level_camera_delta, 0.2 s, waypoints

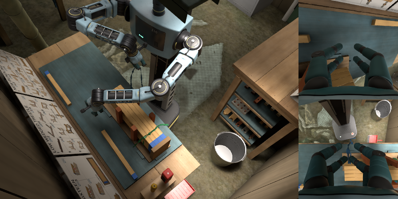R -6 1110 859, 22 96 17, 63 -1 -78, 27, tips 19 -22 131, 19 21 131, -19 9 129, -19 -9 129. L -256 1264 657, -27 94 22, -60 -34 72, 26, tips 18 21 131, 19 -21 131, -19 -21 131, -19 21 131. Base. Camera 1414, 4 87 50, 100 -5 0

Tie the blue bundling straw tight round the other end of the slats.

R504501494500500500500i500500500m500497499r500503499 L504501494500500500499i500500500m500500500r500500500
